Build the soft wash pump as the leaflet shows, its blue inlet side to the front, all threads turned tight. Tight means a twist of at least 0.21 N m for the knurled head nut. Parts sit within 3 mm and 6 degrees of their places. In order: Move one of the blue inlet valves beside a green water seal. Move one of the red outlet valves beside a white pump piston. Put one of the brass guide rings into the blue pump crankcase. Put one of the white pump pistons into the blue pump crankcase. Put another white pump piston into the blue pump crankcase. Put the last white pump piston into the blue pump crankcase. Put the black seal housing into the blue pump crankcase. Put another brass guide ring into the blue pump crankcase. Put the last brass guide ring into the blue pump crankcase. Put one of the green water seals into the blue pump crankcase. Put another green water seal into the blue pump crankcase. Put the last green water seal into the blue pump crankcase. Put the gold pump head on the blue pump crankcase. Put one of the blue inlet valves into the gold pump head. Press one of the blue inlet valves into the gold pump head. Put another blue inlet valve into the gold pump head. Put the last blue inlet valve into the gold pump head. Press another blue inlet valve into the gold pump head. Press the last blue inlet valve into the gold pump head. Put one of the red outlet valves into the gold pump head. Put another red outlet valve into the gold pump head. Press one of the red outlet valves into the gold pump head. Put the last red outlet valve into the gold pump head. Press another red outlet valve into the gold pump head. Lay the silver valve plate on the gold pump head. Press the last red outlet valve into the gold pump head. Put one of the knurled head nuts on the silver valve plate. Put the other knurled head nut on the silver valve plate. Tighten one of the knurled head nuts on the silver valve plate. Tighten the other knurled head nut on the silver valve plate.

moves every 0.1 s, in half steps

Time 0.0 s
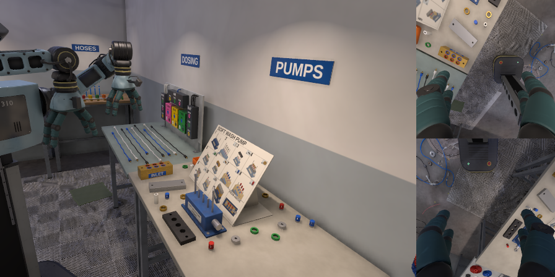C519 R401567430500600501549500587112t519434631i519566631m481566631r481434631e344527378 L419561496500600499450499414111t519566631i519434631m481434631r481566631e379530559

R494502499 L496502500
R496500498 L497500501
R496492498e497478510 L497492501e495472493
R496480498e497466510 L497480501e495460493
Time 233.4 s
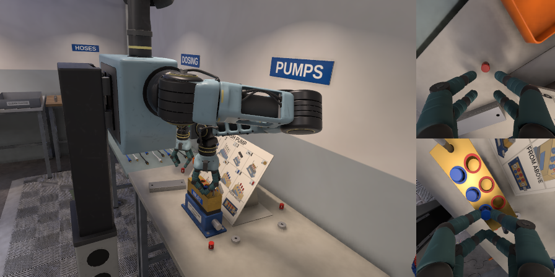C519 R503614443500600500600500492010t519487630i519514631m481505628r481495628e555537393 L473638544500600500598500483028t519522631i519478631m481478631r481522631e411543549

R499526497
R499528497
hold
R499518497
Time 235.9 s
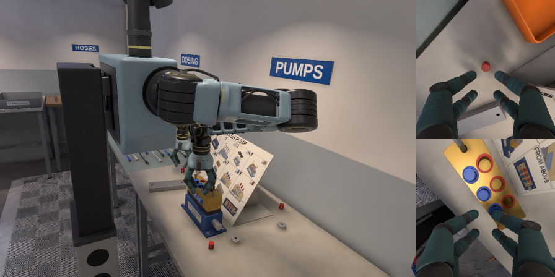C519 R499614443501600501600499492019t519481631i519517628m481519631r481481631e554537398 L473638544500600500598500483028t519522631i519478631m481478631r481522631e411543549

R499528497i500503503
Ri500504504
R496528498i500505505
R496526498495500504500i500506506
R495512497i500507507
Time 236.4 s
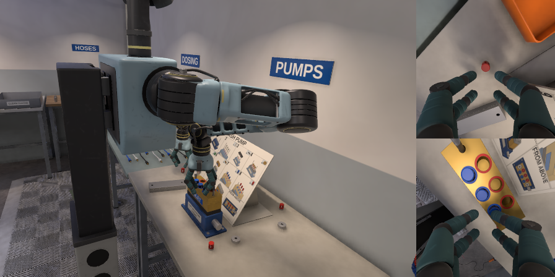C519 R499614443502600502600498491018t519481631i519516627m481519631r481481631e554538398 L473638544500600500598500483028t519522631i519478631m481478631r481522631e411543549

R495498497i500508508
R497490496
R502488496i500508505
R518490496
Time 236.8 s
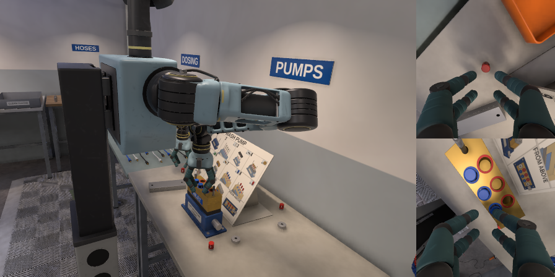C519 R499612443501600500600499491023t519481631i519521634m481519631r481481631e554537397 L473638545500600500598500483028t519522631i519478631m481478631r481522631e411543549

R531494494i500503500
R528498494i500497497
hold
Ri500496497
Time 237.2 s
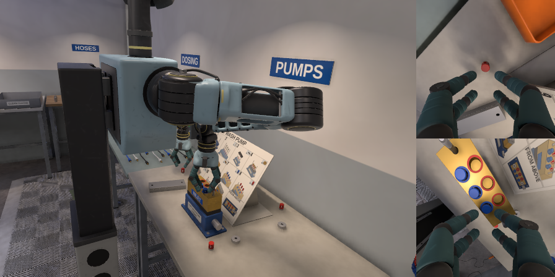C519 R503611443500600500600500492023t519481631i519521633m481519631r481481631e555535393 L473638544500600500598500483028t519522631i519478631m481478631r481522631e411543549

hold
hold
hold
R502482496
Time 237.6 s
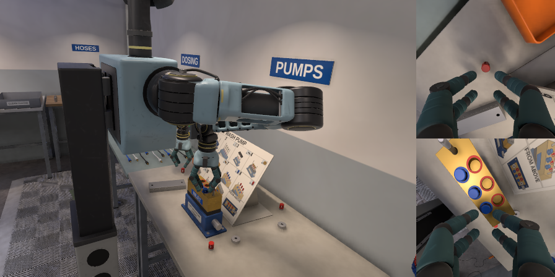C519 R503611443500600500600500492021t519481631i519519631m481519631r481481631e555535393 L473638544500600500598500483028t519522631i519478631m481478631r481522631e411543549

R504462493500498500500
R517454482500490500500
R533466468500480500500t500497500i500503500m500503500r500497500
R551494452500468500500
